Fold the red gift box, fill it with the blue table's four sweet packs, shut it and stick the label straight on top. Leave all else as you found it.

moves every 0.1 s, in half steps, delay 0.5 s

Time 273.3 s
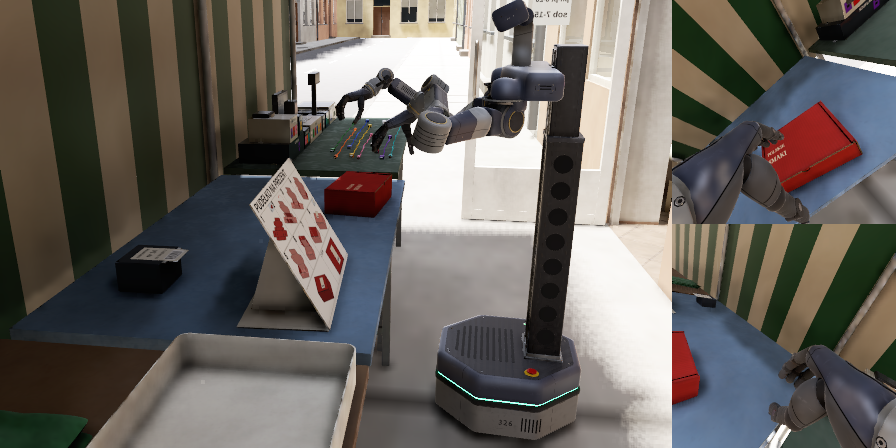C518 R515584850473587460412461475035t515521624i521571626m504572625r488571622l472572609e611597870 L550596749493600502597507476096t515512623i521396625m504394625r488393622l472397603e569568667

hold
hold
hold
hold
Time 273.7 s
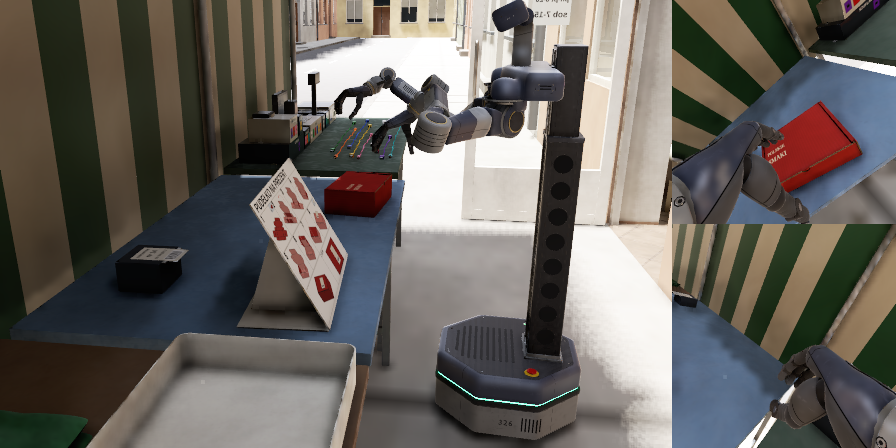C518 R513582858464586463414455478030t515524624i521569626m504570625r488571622l472572609e612597871 L550596749493600501597507476096t515512623i521396625m504394625r488393622l472397603e569568667

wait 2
B502503503
B505508510
B510515519
B515523527
B519531535
B522537543
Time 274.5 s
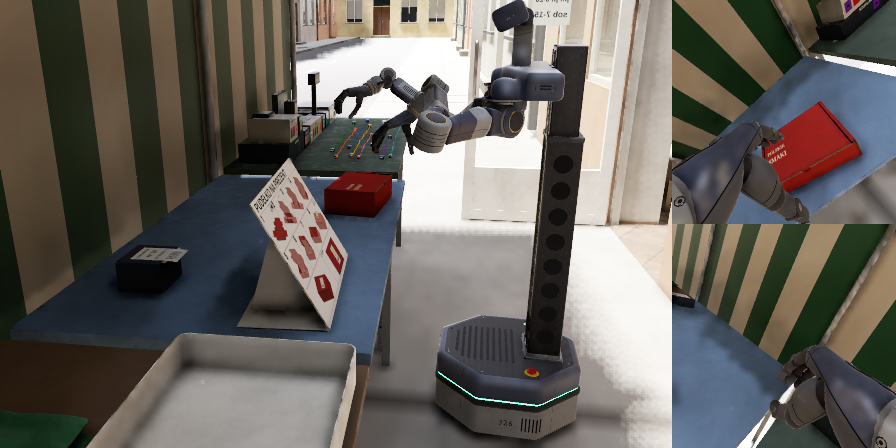C518 R513582858464586463414454479030t515524624i521569626m504570625r488571622l472572609e612597870 L550596749493600501597507476096t515512623i521396625m504394625r488393622l472397603e569568666

B525542550
B528547556
B530551561
B532555564
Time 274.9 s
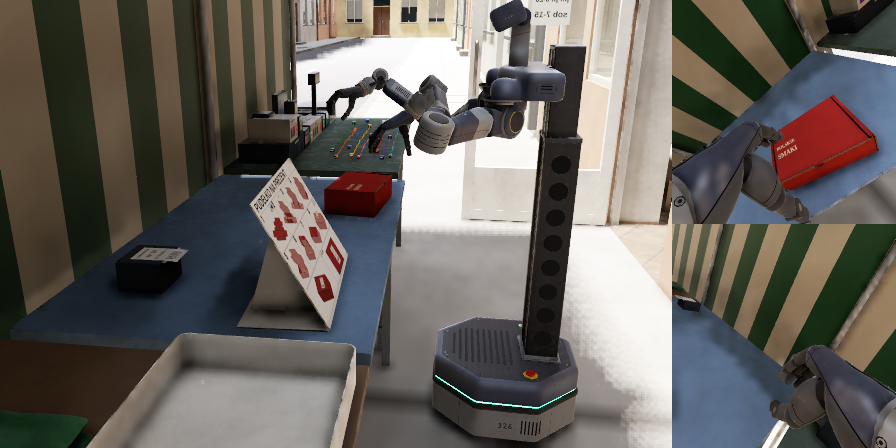C518 R500582842466585460415454474030t515524624i521569626m504570625r488571622l472572609e595597858 L545596736493600501598507483096t515512623i521396625m504394625r488393622l472397603e569568651

B534558567
B534560570
B534560571
B534559569
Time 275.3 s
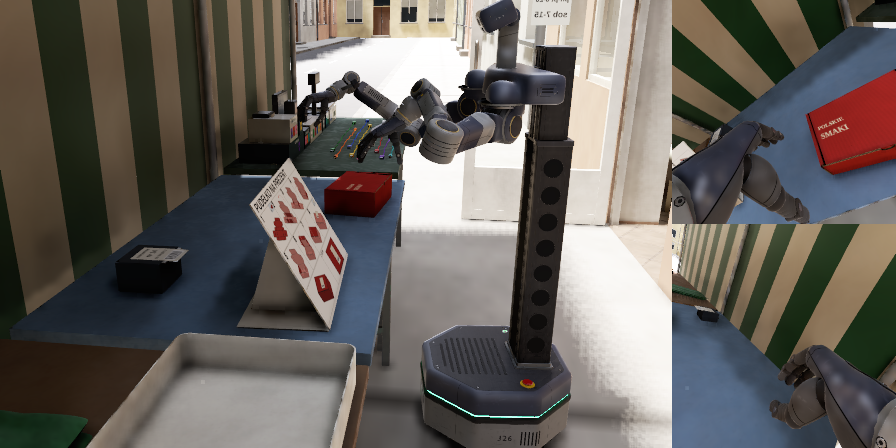C518 R474582798473585456420454460030t515524624i521569626m504570625r488571622l472572609e564597828 L535596701493600500600507499096t515512623i521396625m504394625r488393622l472397603e572568620

B534558567
B532556565
B530552562
B528547557
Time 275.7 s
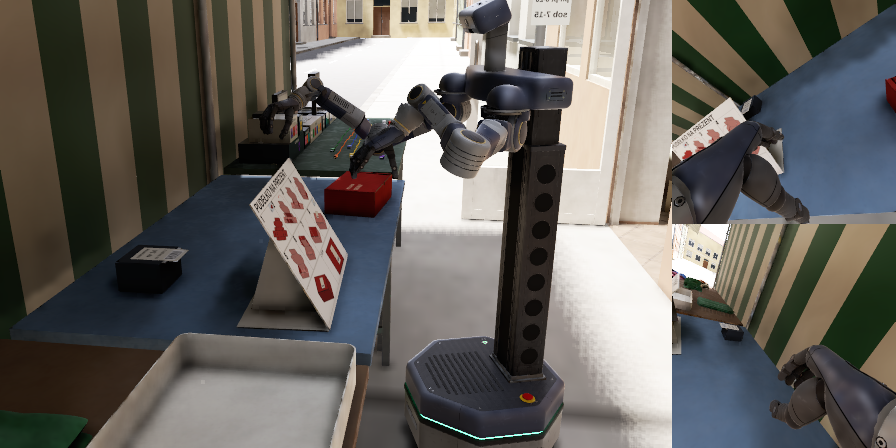C518 R448582727485586451432455442030t515524624i521569626m504570625r488571622l472572609e532597784 L530596647494600498597507522096t515512623i521396625m504394625r488393622l472397603e584568582

B526542551
B523537544
B519531536
B515524528
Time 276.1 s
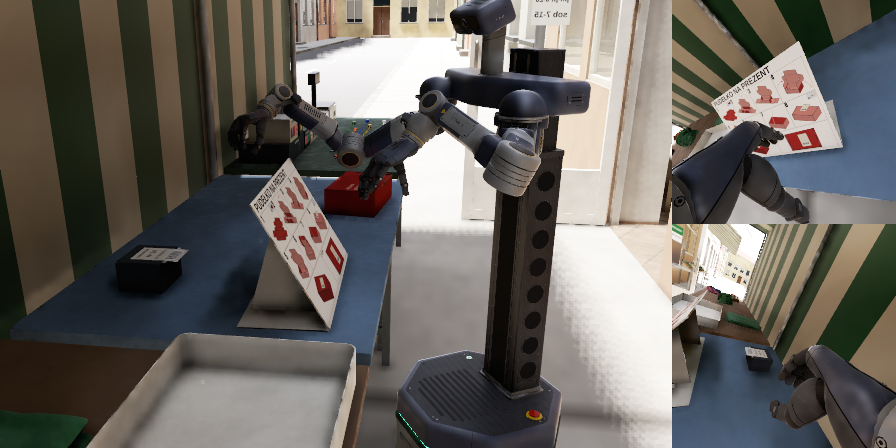C518 R440582671494586449443455431030t515524624i521569626m504570625r488571622l472572609e511597736 L535596607494600497592507539096t515512623i521396625m504394625r488393622l472397603e602568549

B511517520
B506509512
hold
hold
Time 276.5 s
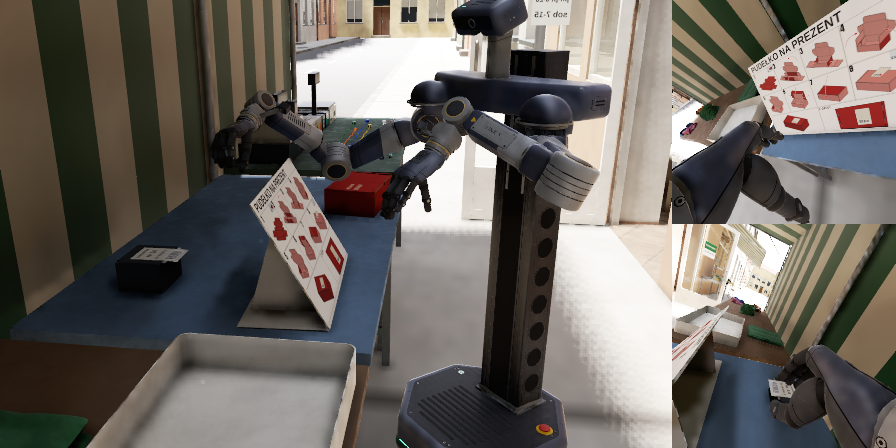C518 R442582619502586449455455423030t515524624i521569626m504570625r488571622l472572609e502597701 L546596571494600497584507553096t515512623i521396625m504394625r488393622l472397603e618568528

hold
hold
hold
hold
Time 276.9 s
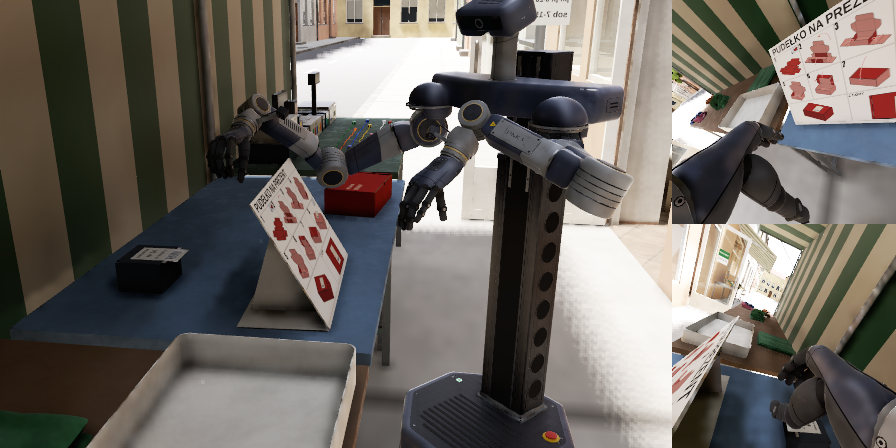C518 R444582606504586449458455421030t515524624i521569626m504570625r488571622l472572609e500597691 L550596563494600496582507557096t515512623i521396625m504394625r488393622l472397603e624568523

hold
hold
hold
hold
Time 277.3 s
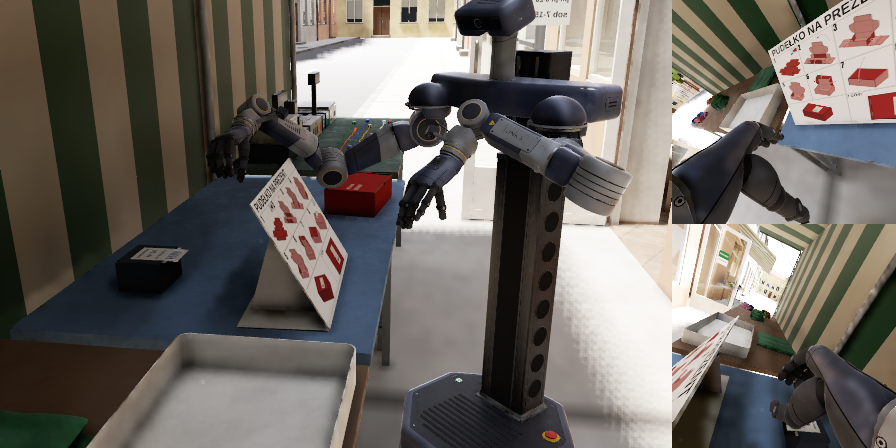C518 R444582608504586448458454421030t515524624i521569626m504570625r488571622l472572609e500597691 L550596564494600496582507557096t515512623i521396625m504394625r488393622l472397603e624568523

hold
R481502512495504507500
R458506528491510514500
R444512538488514517500
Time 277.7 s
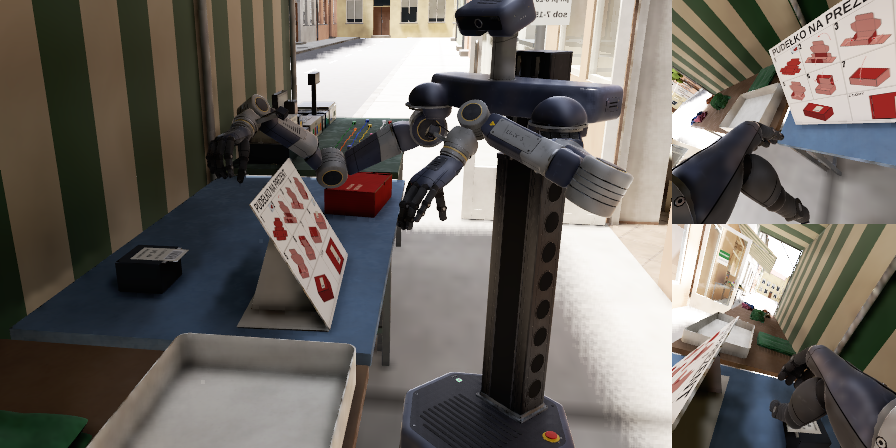C518 R444582608504586448458454421030t515524624i521569626m504570625r488571622l472572609e500597691 L550596564494600496582507557096t515512623i521396625m504394625r488393622l472397603e624568523

R439516536484518520500
R439520527483518524500
R445524519483518524500
R454528505483518524500
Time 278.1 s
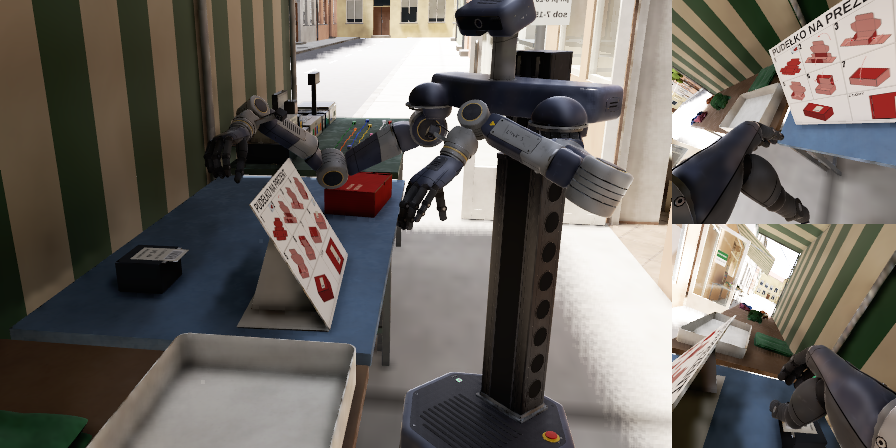C518 R439582610498584446458450424030t515524624i521569626m504570625r488571622l473572609e501599692 L550596564494600496582507557096t515512623i521396625m504394625r488393622l472397603e624568523

R464532494483518524500
R473536480483520524500
R478538471484520522500
R486538468486516521500
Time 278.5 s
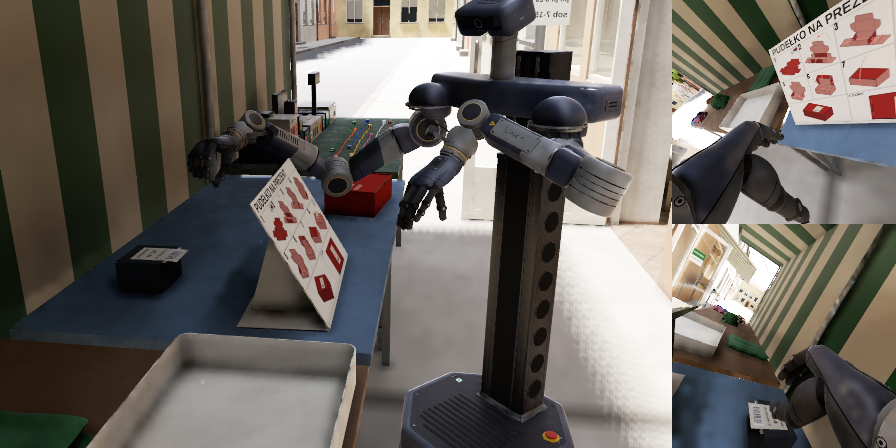C518 R425587616477575438458434437030t515524624i521569626m504570625r488571622l473572609e505606692 L550596564494600496582507557096t515512623i521396625m504394625r488393622l472397603e624568523

R492534469488514517500
R498520480492508510500
hold
hold
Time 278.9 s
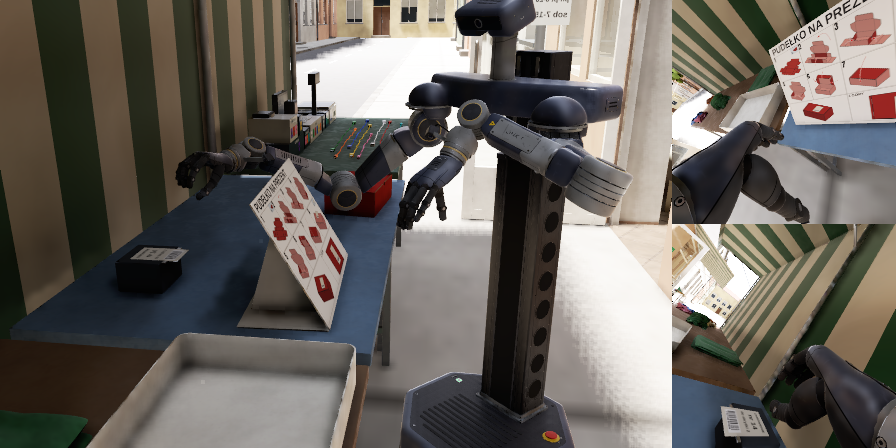C518 R417594612456561434463421452030t515524624i521569626m504570625r488571622l473572609e512616686 L550596564494600496582507557096t515512623i521396625m504394625r488393622l472397603e624568523

hold
hold
R502498501
hold
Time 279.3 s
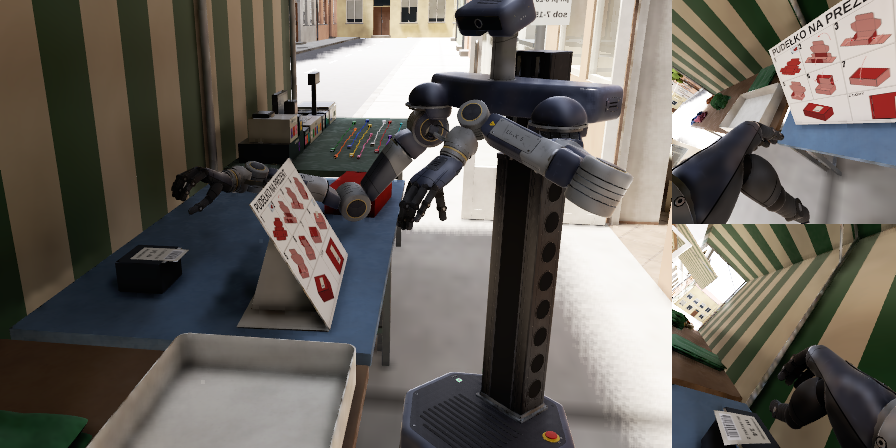C518 R415599608447553434467415459030t515524624i521569626m504570625r488571622l473572609e516620681 L550596564494600496582507557096t515512623i521396625m504394625r488393622l472397603e624568523

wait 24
R503522499
R503548499e512510496
R501568496e516514491
R499578496
R501582492
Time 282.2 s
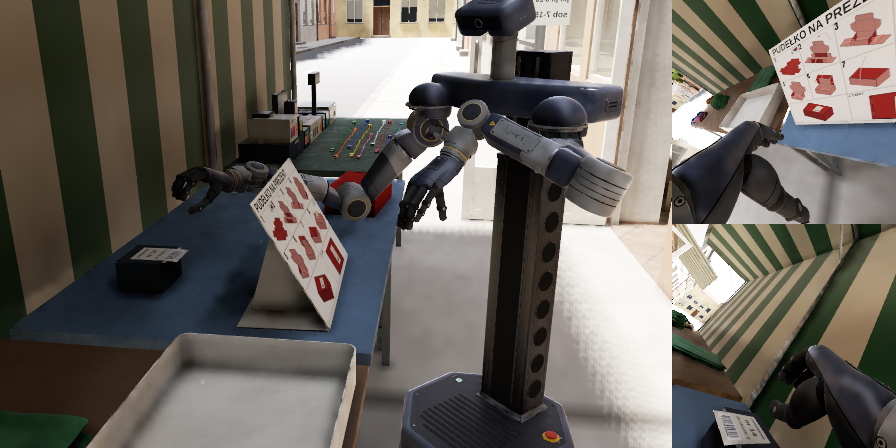C518 R415599608447553434467415459030t515524624i521569626m504570625r488571622l473572609e516620681 L550596564494600496582507557096t515512623i521396625m504394625r488393622l472397603e624568523

R500572487
R500548477
R497524465
R495508466
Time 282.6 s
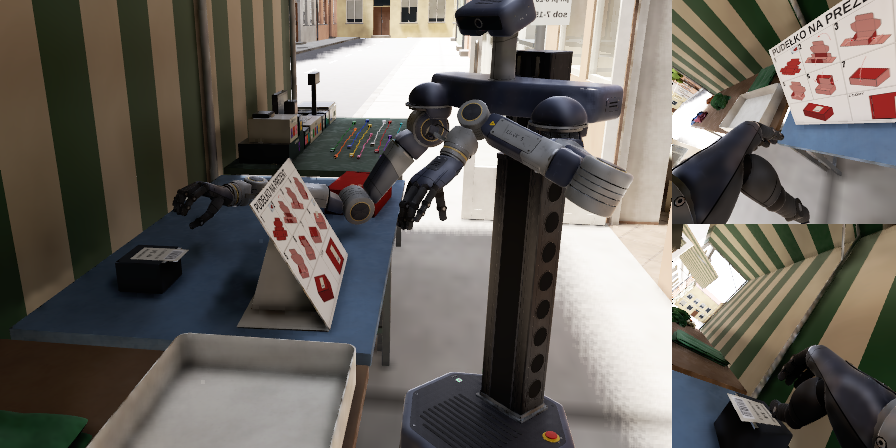C518 R415613607447553434467415459030t515524624i521569626m504570625r488571622l473572609e519623679 L550596564494600496582507557096t515512623i521396625m504394625r488393622l472397603e624568523

R495502471
R497498478
R500498483
R501498492
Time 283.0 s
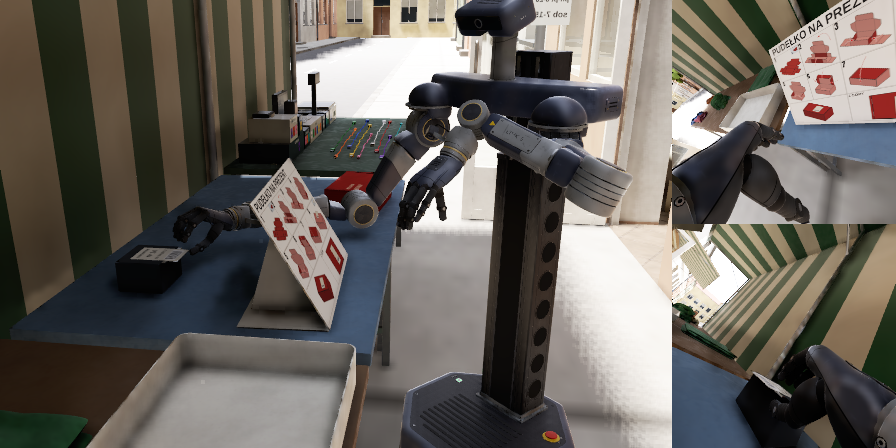C518 R414624602447553433467415459030t515524624i521569626m504570625r488571622l473572609e520623673 L550596564494600496582507557096t515512623i521396625m504394625r488393622l472397603e624568523

hold
R502498501
hold
hold
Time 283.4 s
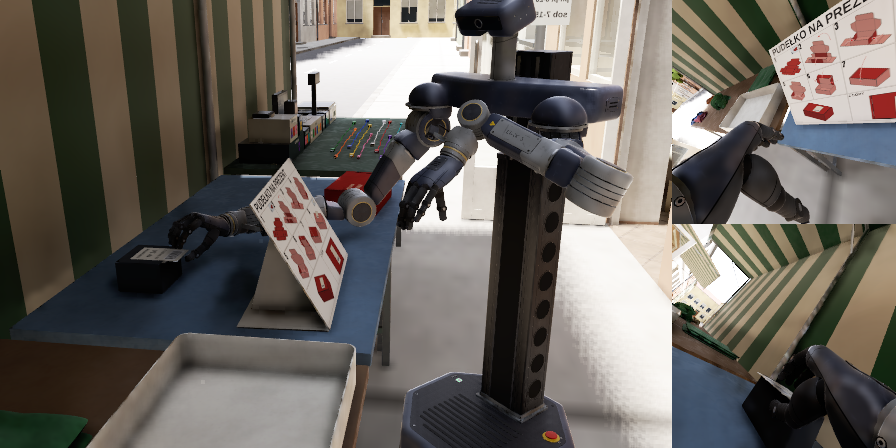C518 R413625596447553433467415459030t515524624i521569626m504570625r488571622l473572609e518621669 L550596564494600496582507557096t515512623i521396625m504394625r488393622l472397603e624568523

Rt500503500i500496500m500497500r500497500l500497500
Rt500504500i500494500m500495500r500495500l500495500
Rt500504500i500494500r500495500l500495500
Rt500504500i500494500m500495500r500495500l500495500
Rt500504500i500494500m500495500r500495500l500495500
Rt500504500i500494500m500495500r500495500l500495500
Rt499504500i500493499m500495500r500495500l500495500
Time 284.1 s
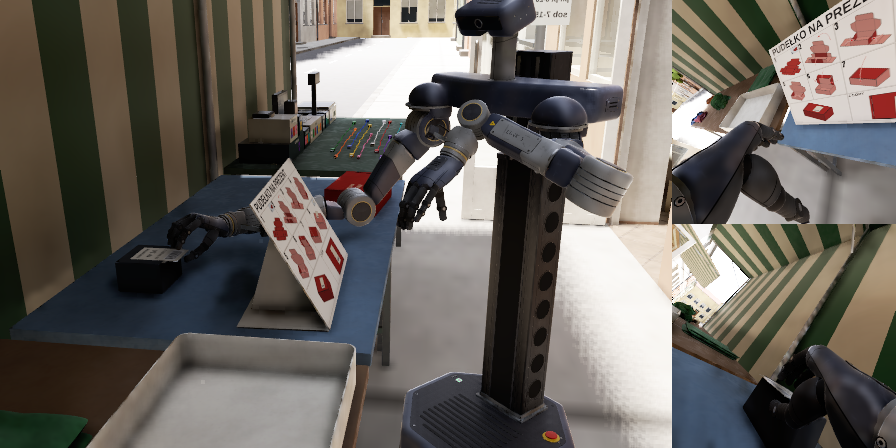C518 R413625596447553434467415459027t515525624i521567626m504568625r488569622l472570609e518620669 L550596564494600496582507557096t515512623i521396625m504394625r488393622l472397603e624568523

Rt499504500i500493499m500495500r500495500l500495500
Rt500504500i500494500m500495500r500495500l500494500
Rt500505500i500501500m500495500r500495500l500494500
Rt500505500i500501499m500495500r500495500
